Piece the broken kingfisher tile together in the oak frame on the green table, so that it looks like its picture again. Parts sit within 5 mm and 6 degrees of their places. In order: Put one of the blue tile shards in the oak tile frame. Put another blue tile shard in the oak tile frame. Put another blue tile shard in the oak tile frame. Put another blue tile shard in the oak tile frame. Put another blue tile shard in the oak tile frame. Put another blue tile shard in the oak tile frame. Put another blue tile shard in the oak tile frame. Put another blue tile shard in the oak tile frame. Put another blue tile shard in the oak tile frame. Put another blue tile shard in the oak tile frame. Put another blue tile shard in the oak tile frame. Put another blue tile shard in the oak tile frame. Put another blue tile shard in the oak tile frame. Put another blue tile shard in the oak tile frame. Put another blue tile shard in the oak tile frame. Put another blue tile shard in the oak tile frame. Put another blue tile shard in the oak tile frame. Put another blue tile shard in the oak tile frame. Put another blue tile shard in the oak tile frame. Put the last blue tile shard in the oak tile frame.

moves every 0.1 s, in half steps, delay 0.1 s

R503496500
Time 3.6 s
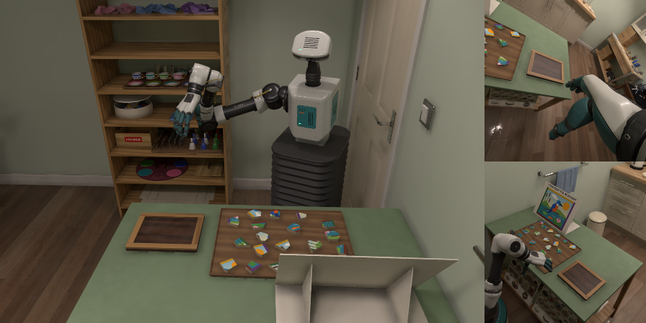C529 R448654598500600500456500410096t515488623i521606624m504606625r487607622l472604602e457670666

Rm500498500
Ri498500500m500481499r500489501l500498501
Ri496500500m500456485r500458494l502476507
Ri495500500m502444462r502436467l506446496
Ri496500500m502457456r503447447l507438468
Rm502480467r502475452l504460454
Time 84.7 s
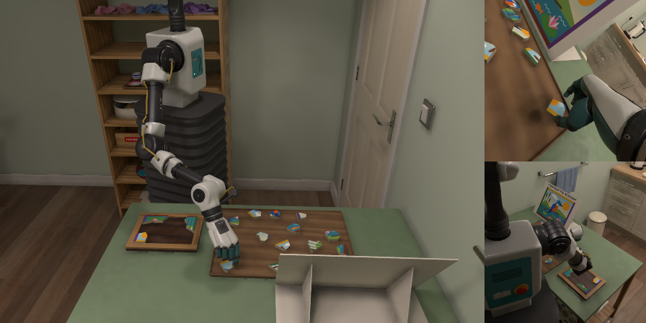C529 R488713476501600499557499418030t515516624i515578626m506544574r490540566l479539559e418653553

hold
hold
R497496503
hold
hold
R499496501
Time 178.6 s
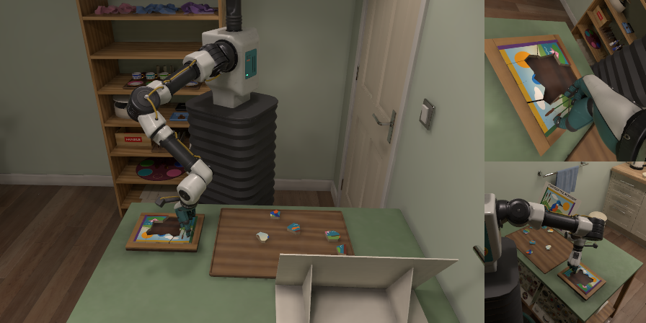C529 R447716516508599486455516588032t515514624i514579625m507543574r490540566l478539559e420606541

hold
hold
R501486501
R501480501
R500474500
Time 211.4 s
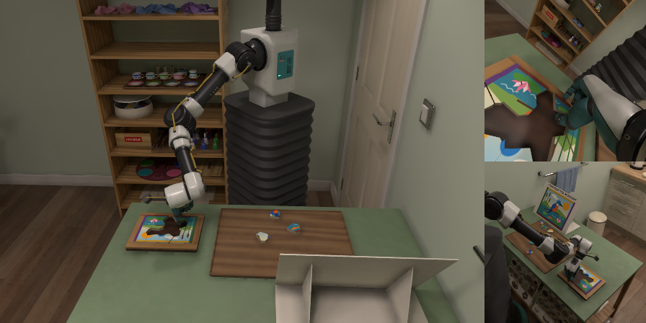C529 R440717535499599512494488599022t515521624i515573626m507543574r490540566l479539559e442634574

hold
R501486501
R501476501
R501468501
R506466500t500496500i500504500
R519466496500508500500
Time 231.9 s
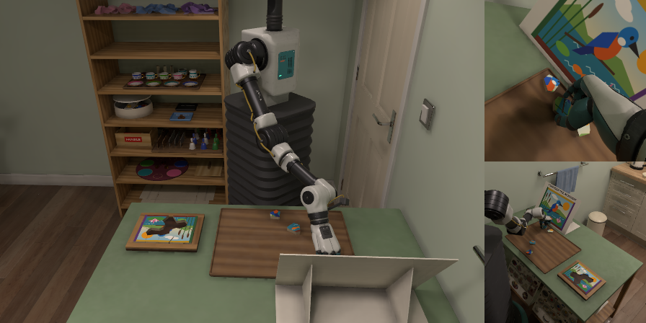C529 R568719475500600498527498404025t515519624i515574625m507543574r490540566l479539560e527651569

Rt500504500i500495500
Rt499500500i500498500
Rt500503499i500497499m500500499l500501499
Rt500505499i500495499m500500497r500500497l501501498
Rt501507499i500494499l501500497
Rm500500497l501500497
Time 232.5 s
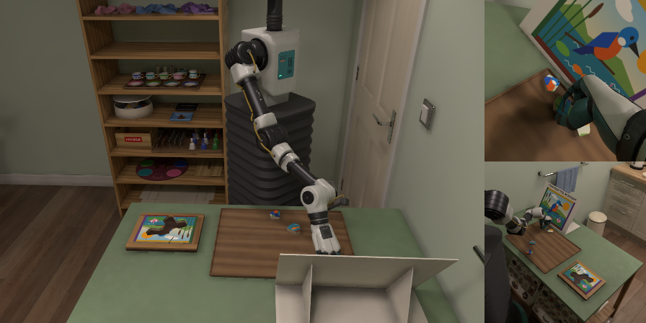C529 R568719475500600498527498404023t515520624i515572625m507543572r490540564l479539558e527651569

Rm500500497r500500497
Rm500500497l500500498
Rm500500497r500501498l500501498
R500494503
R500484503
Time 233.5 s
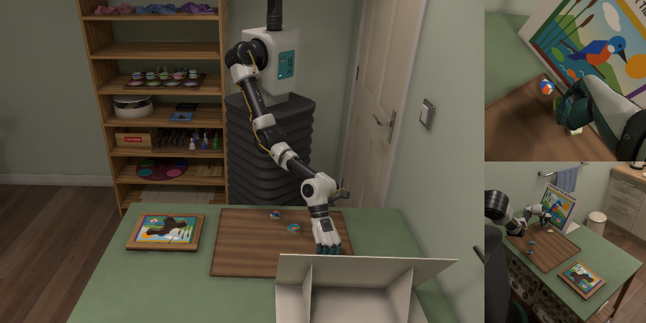C529 R568712475501600498527498404023t515521624i515572625m507544567r490541559l478541554e526653570

R430480530500528500500
R410480535500536500500
R398484540500540500500
R399486542500540500500
R398488543501542501500
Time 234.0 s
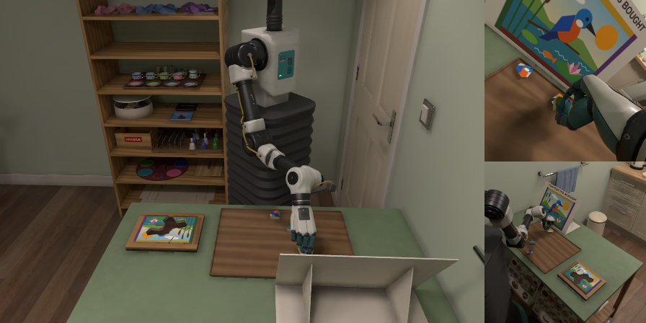C529 R546707484501600498497498400023t515521624i515572625m507544567r490541559l478541554e511662582

R398488540501542501500
R398492540501542501500
R398494540501542501500
R397494542501542501500
R398494540500542500500
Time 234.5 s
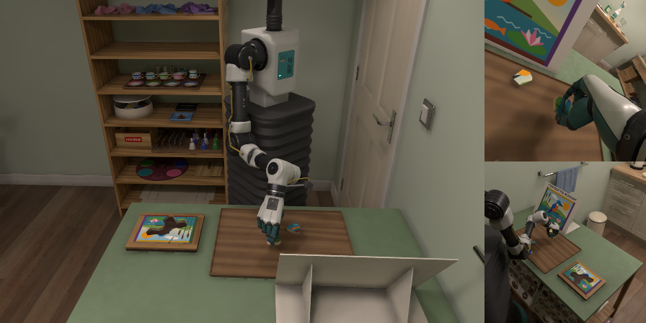C529 R523706493500600498465498406023t515521624i515572625m507544567r490541559l478541554e498666588

R399496542500542500500
R398498540501542501500
R398500540501540501500
R398500540501540501500
R398502540501542501500
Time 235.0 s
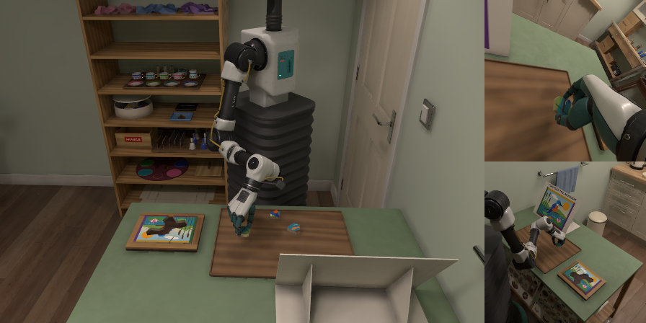C529 R495706504499600499432499426023t515521624i515572625m507544567r490541559l478541554e473663594

R401502540501542501500
R400504539501542501500
R400504539501540501500
R400506539499540501500
R401508540500542500500t499505499i501494499
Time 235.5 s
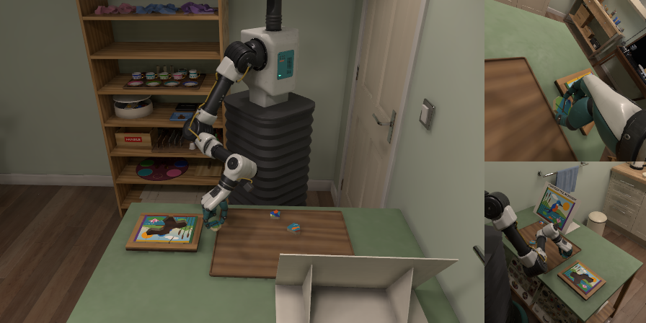C529 R470708514499600499411498454023t515521624i515572625m507544567r490541559l478541554e450652595

R401508540501542501500
R402508539501540501500
R412510535501536501500
R424512530500532500500
R445512521500524500500
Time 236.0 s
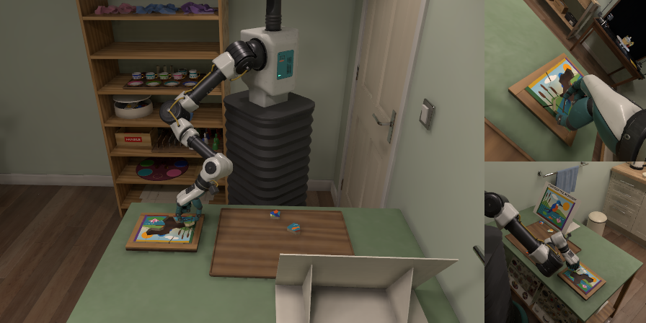C529 R448711523498600499401498483023t514520624i515572625m507544567r490541559l478541554e435635592

R463510516501516501500
R483504508501508501500
hold
R501496499
hold
hold
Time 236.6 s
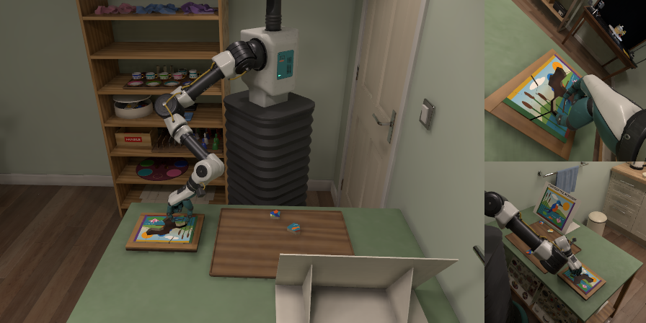C529 R441713526498600500400498493023t514520624i515572625m507544567r490541559l478541554e430628590

hold
Rt501506499
R504498499
R506498497
hold
R503496500
hold
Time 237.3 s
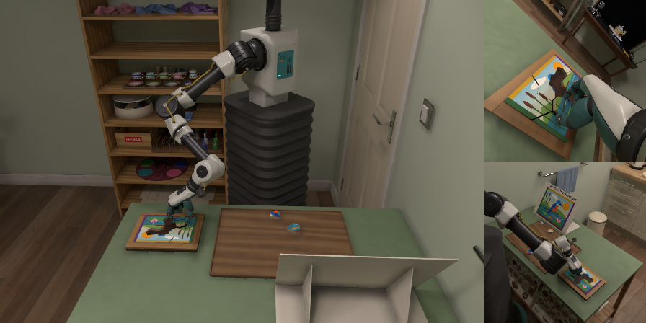C529 R442713526498600500400498493023t514521624i515572625m507544567r490541559l478541554e431629590

hold
R503500500500504500500
R501504499501506501500
R503508500
R504510499
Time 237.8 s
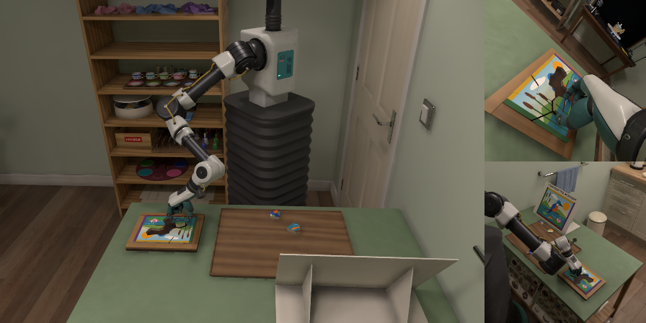C529 R442714525498600500400498495023t514521624i515572625m507544567r490541559l478541554e433632591

hold
R503500500499500499500
R500502500499500487500t502505500
R499504501502500476500
R497504500504500472500
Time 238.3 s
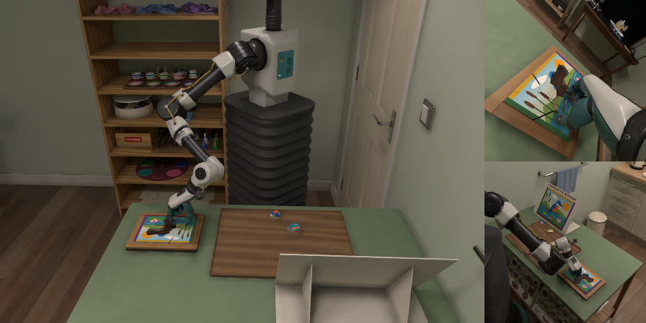C529 R442716526506600500400506495022t515521624i515572625m507544567r490541559l478541554e430627589

R499504501502500476500
R500500500501500486500
R503498500
hold
hold
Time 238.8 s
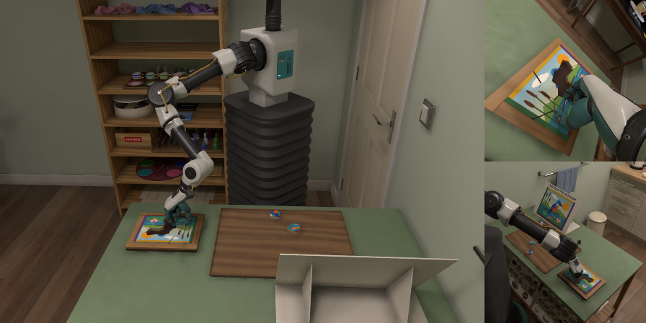C529 R442716526517599501402517495022t515521624i515572625m507544567r490541559l478541554e426614582

hold
R503496500500500500500t500502500i500497500
Rt499500500i500500501
Rt500498500i500502500
Rt500496500i500504500
Rt500496500
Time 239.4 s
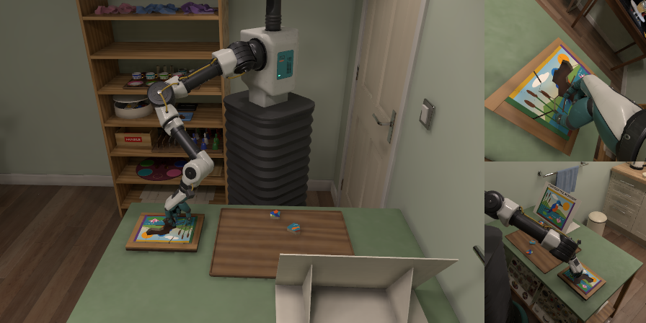C529 R442716526517598501402517495025t515520624i515574626m507544567r490541559l478541554e426614582

Rm500500501r500500501l500500501
Rt500498500m500499504r500499504l501498503
Rm500499505l500499504
Ri500501500m500499505r500499504l500500503
Rm500500504l500500502
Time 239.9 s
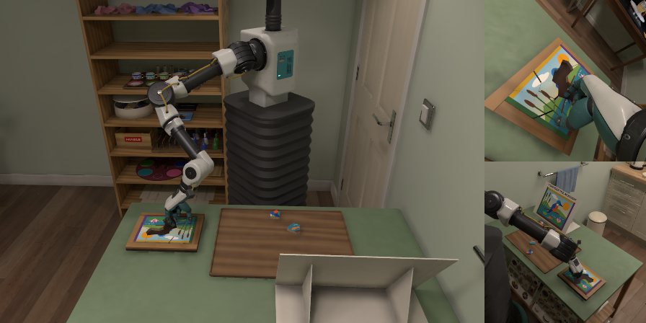C529 R442716526517599501402517495029t515516624i515577626m507543571r490540562l478540557e426614582

Rr500500502
Rr500500502
Rr500500502l500500501
hold
hold
R500488500l501499501
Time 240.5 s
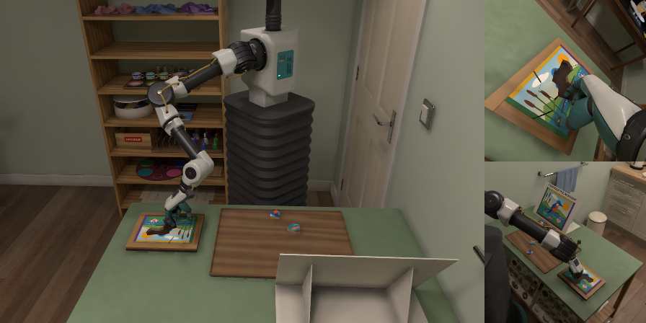C529 R442716526517599501402517495030t515516624i515578626m507543574r490540566l478540559e426614582

R501482501
R503484500
hold
hold
hold
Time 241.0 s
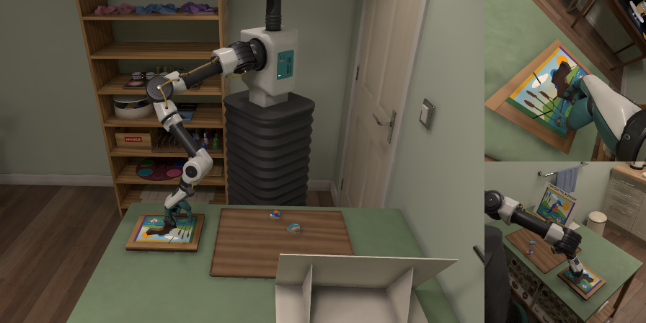C529 R442714526517599501402517495030t515516624i515578626m507543574r490540566l479539560e426607577

hold
hold
R500494503
hold
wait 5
B501501500
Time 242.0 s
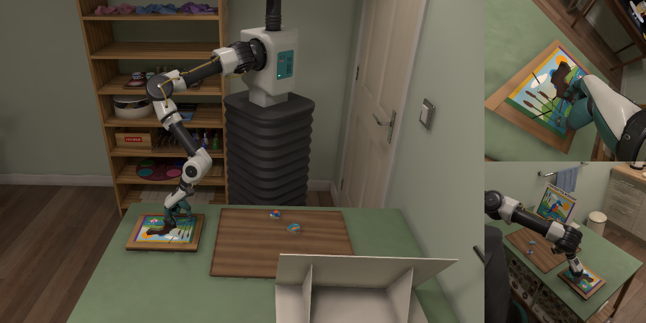C529 R442714526517599501402517495030t515516624i515578626m507543574r490540566l479539560e426605575

hold
B501502500
B501502500
B502502500
B502502500
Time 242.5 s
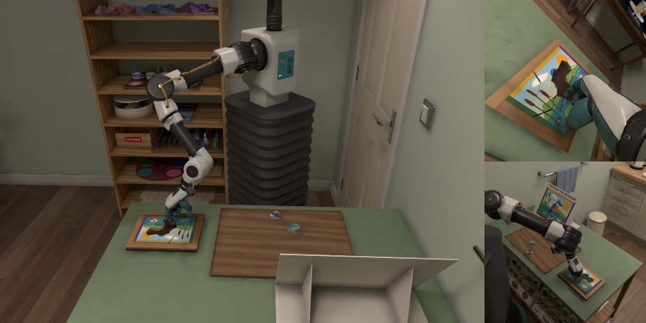C529 R443714526517599501402517495030t515516624i515578626m507543574r490540566l479539560e427605575

B502502500
B503503500
B503503500
B503503500
B503503500
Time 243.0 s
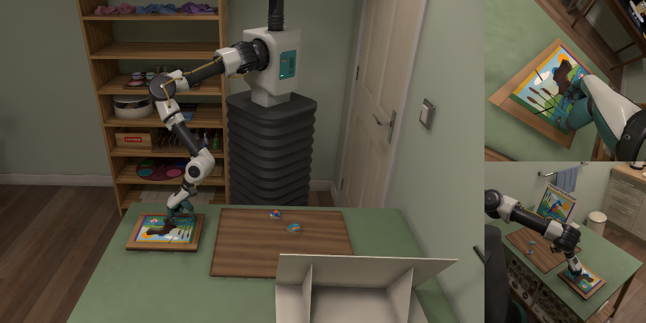C529 R444714526517599501402517495030t515516624i515579626m507543574r490540566l479539560e429605575

B503504500
Ri500498499 B503504500
Ri501496499 B503504500
B504504500
Ri501492500 B504504500
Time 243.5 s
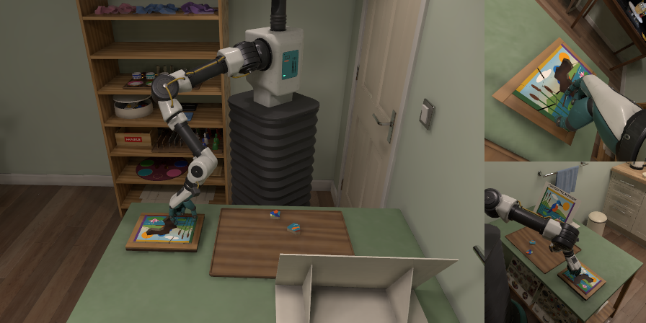C529 R446714526516599501401516495033t515516624i515584625m507543574r490540566l479539560e431605574

Ri501490500 B504504500
Ri501487500 B504505500
Ri501484499 B504505500
Ri502480499 B504504500
Ri502478499 B504504500
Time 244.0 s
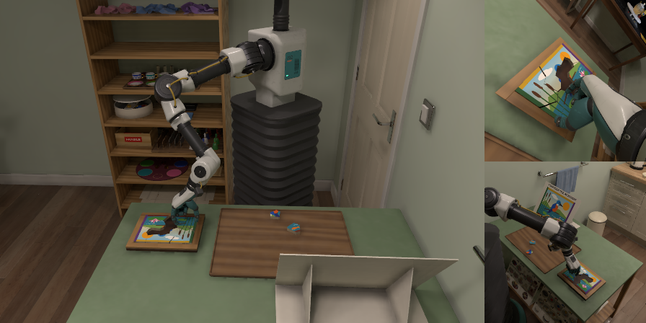C529 R449714525516599501401516495034t515516624i514586625m507543574r490540566l479539560e435605574

Ri502479499 B503504500
Ri501484498 B503504500
B503504500
Ri501487498 B504504500
B504504500
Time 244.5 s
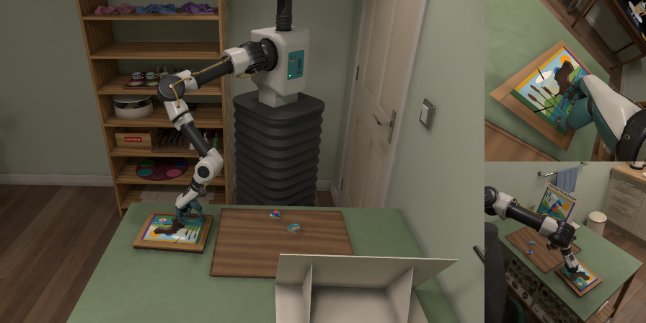C529 R452714525516599501401516495028t515516624i515575625m507543574r490540566l479539560e437605574

Ri501490499 B503504500
Ri501490499 B503504500
Ri501490498 B503503500
Ri501489498 B503503500
B502503500
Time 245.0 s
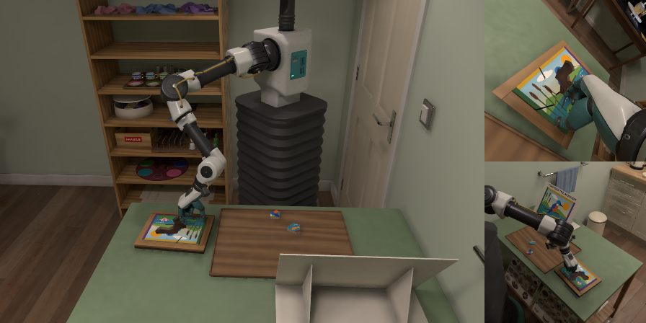C529 R454714525516599501401516495030t515516624i515579626m507543574r490540566l479539560e440605574

B502502500
B502502500
Ri502486498
B501502500
Ri502485498
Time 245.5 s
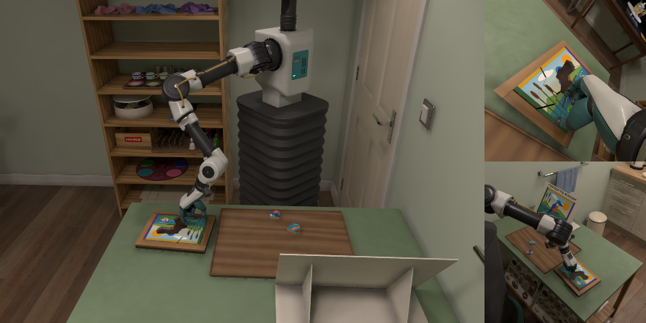C529 R455714525516599501401516495031t515516624i515580625m507543574r490540566l479539560e441605574

B501501500
Ri501484498
B501501500
B503503500
B510512500
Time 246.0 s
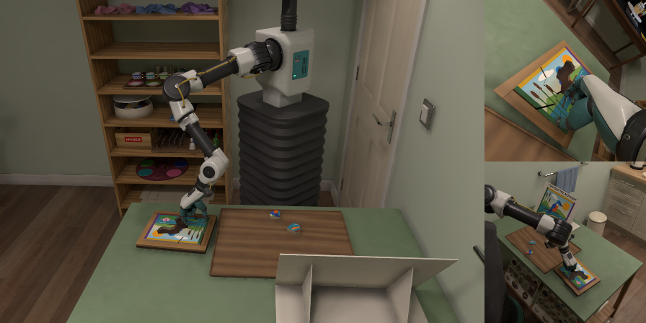C529 R456714525516599501401516496031t515516624i515579625m507543574r490540566l479539560e442605574

Ri502483498 B520523500
B529534500
Ri503473497 B533538500
Ri502470496 B532537500
Ri502475496 B525528499
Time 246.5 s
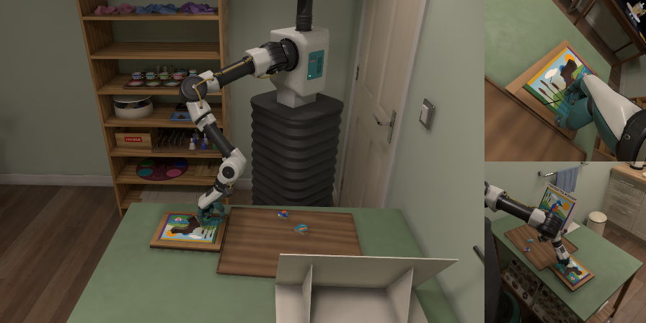C529 R480713523516599501401516495023t515516624i517565623m507543574r490540566l479539560e463605572

Ri499507501 B513515499
Ri498516503
Ri498517503
hold
Ri499506501
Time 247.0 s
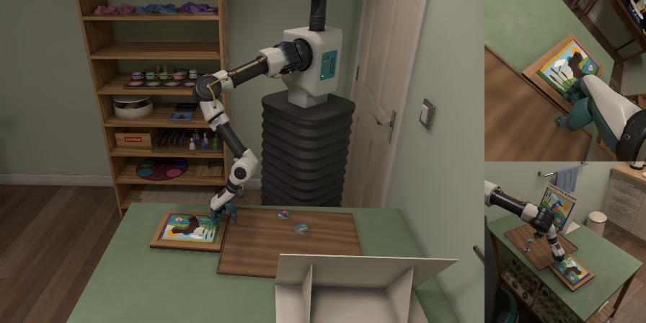C529 R482715523518598501402518495026t515516624i516570624m507544574r490540566l479539560e468605572

Ri499509501
Ri499510501
Ri499508500
hold
Ri500505500
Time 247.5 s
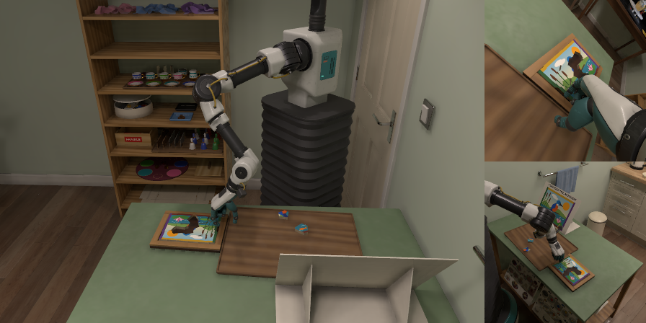C529 R484714523517599501402517495030t515516624i515578625m507544574r490540566l479539560e468605572

hold
R503496500t500498500i500508500
R514488492501496501500t500497500i500510500
R530480480500490503500t500497500i500511500
R549474465498484504500
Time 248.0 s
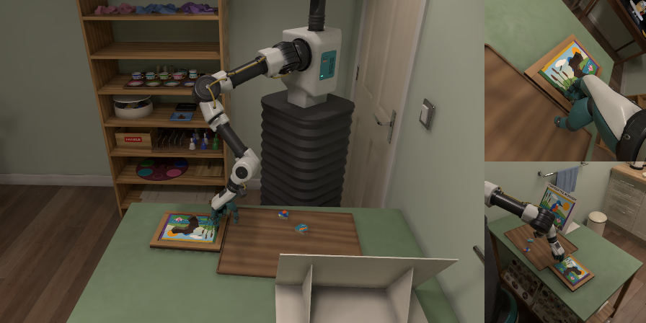C529 R485713522517599502402517494035t515514624i515584625m507544574r490540566l479539560e468606572

R564476457498480504500i500498500
R574478450498478504500i500494500
R583482445498476507500
R590484438497474508500
R597488437497472508500
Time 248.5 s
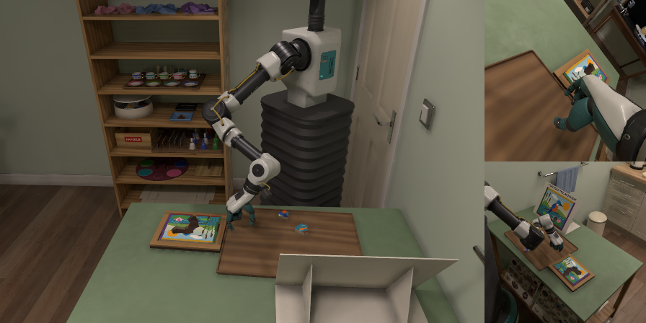C529 R503708509511599504404512474035t515512624i515582625m507544574r490540566l479539560e482639582

R596490436497470508500
R594494437496470507500
R593496435496470507500
R591500437496472507500
R593504435494472508500
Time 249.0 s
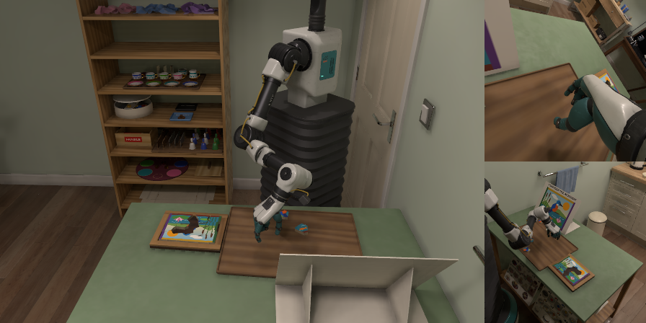C529 R525707492505600504413506451035t515512624i515582625m507544574r490540566l479539560e513658578

R590508438493472507500
R589510440494470505500
R578512446493474504500
R567516454494478503500
R549516468494484503500
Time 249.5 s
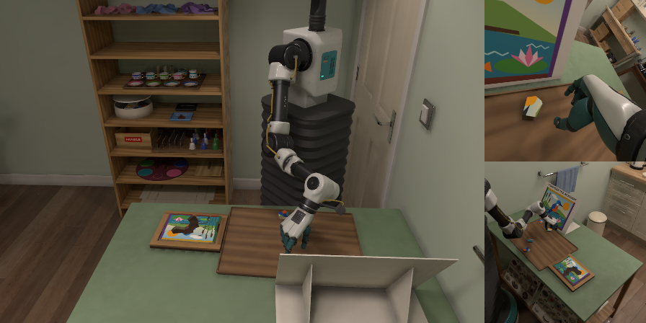C529 R546710477500600500426500432035t515512624i515582625m507544574r490540566l479539560e536660571

R532514479496490501500
R514508492
hold
hold
hold
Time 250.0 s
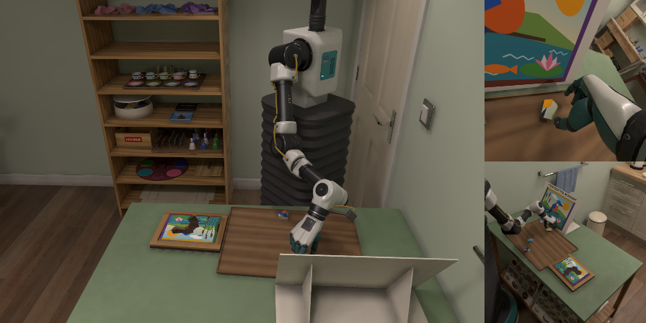C529 R550713474499600499429498429035t515512624i515582625m507544574r490540566l479539560e541659569

hold
hold
R499498501
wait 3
R500488503
R503484503
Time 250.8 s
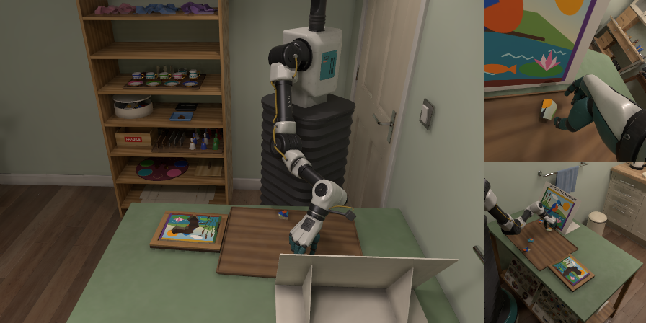C529 R550713474499600499429498429035t515512624i515582625m507544574r490540566l479539560e541659569

R514486501500502500500
R526494498500504500500
R530502497500506500500
R524506497
R516504499499504501500
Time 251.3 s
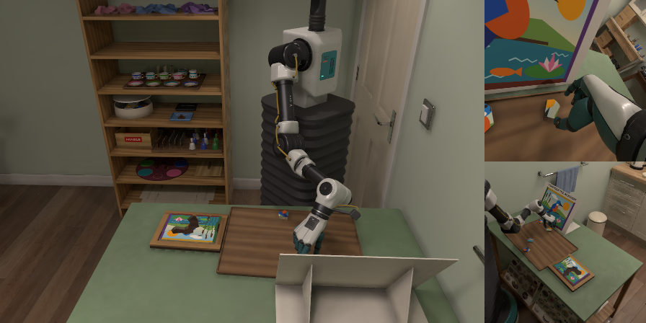C529 R553712474499600499428499431035t515512624i515582625m507544574r490540566l479539560e544658568

hold
R500498503
R497496503500500500500
hold
R500504503
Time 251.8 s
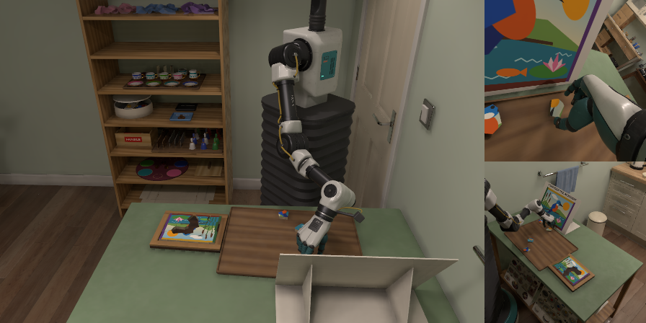C529 R555713473498600499427498432035t515512624i515582625m507544574r490540566l479539560e547658567

R499518501
R499526501
R500524503
R501516501
R501508501
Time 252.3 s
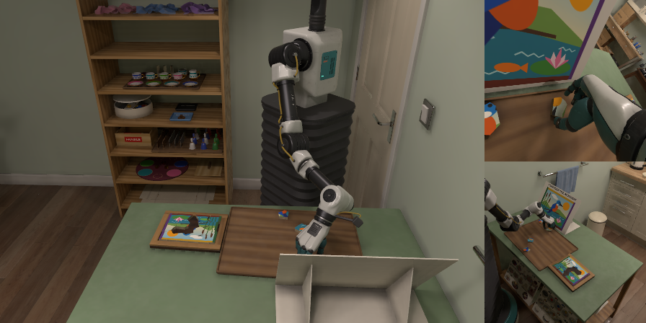C529 R555718473498600499427498432035t515512624i515582625m507544574r490540566l479539560e548657567

R501502501
hold
hold
R500496503
Rt500504500i500495500
hold
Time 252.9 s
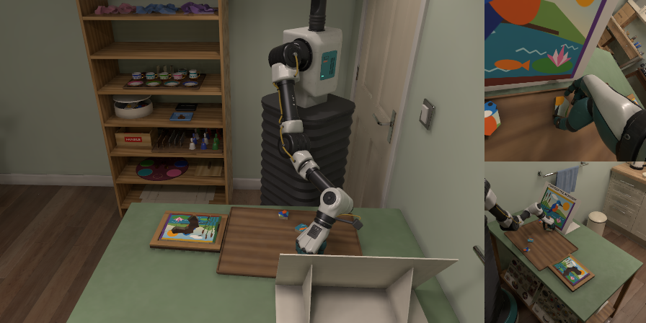C529 R555719473498600499427498432034t515513624i515581625m507544574r490540566l479539560e548657567

Ri500495500
Rt500504500i500495500
hold
Rt500504500i500495500
Rt500501500i500499500
Rt501505499i501495499m500500498r500501498l500500498
Rm500500497r500500497
Rt501506499i501494499m500500497l501500497
Rm500500497r500500497
Rt500506500m500500497r500500497l501500497
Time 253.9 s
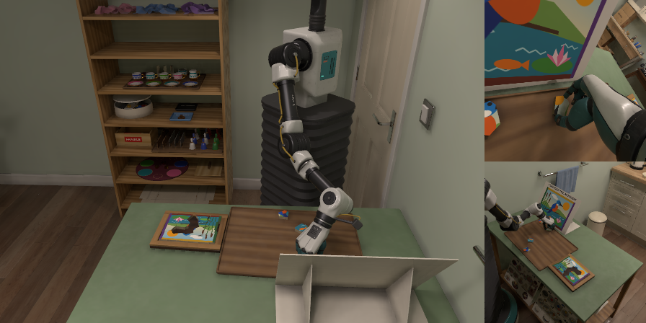C529 R555719473498600499427498432026t515518624i515574625m507544571r490540563l479539557e548657567

Rm500500497
hold
Rt500506499m500501498r500501498l500501499
R500490503
R500478503
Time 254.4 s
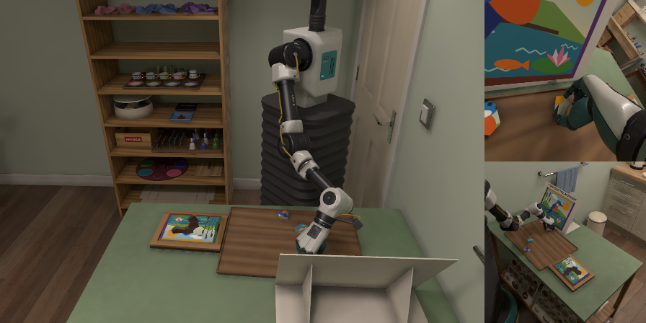C529 R555719473499600499427498432026t515518624i515574625m507544567r491541560l479540554e548657567

R500464503
R500454503
R490454507500504500500
R468464513500508500500
R440474523500514500500
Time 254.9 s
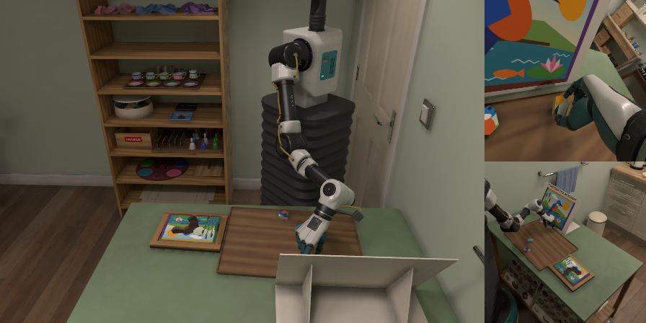C529 R552710474499600499425498434026t515518624i515574625m507545567r491541559l479540554e544658568

R412478535500520500500
R397480542500524500500
R391484544500526500500
R391486544500526500500
R392488543501526501500
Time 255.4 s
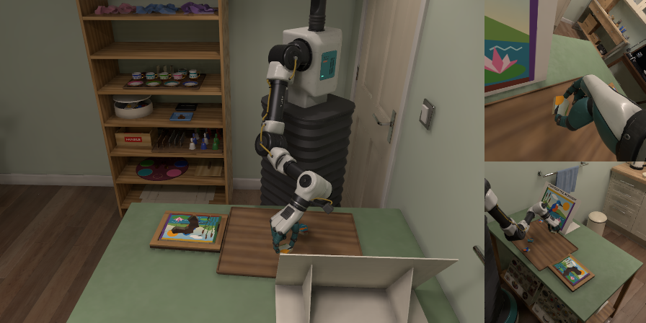C529 R528707484499600498413498450026t515518624i515574625m507545567r491541559l479540554e522659574

R394490541501526501500
R391492541501526501500
R389492543500528500500
R389494543501528499500
R392496543501526499500
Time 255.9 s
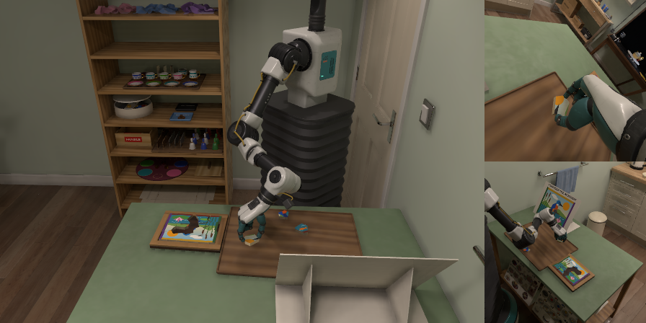C529 R503706493498600499405498469026t515518624i515574625m507545567r491541559l479540554e501652577

R391498541501526501500
R391500541501526501500
R394502541500526500500
R394502541500526500500
R391504541501526501500
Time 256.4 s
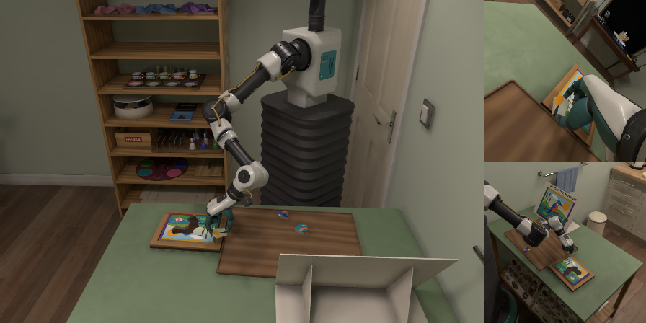C529 R474707505498600499400498493026t515518624i515574625m507545567r491541559l479540554e474624576

R391506541501526501500
R392508543501526499500
R398508540500526500500
R410508535501524501500
R427510530501518501500
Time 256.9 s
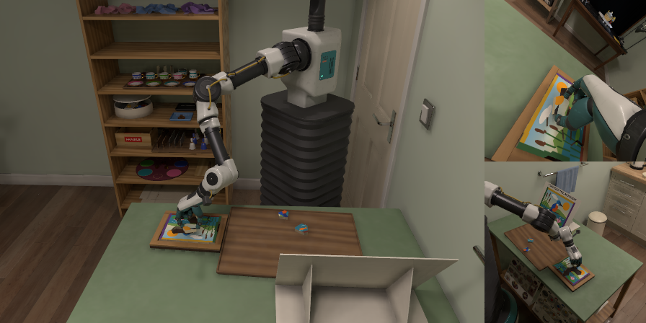C529 R448710515498600500401498515026t515518624i515574625m507545567r491541559l479540554e469607572

R450510522500512500500
R473506515500506500500
R490500510
hold
hold
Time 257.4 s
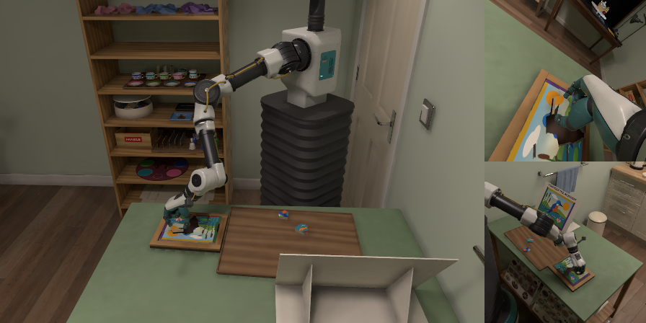C529 R440713518499600501402499520026t515518624i515574625m507545567r491541559l479540554e469610574

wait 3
R504492499
hold
hold
R504492502
hold
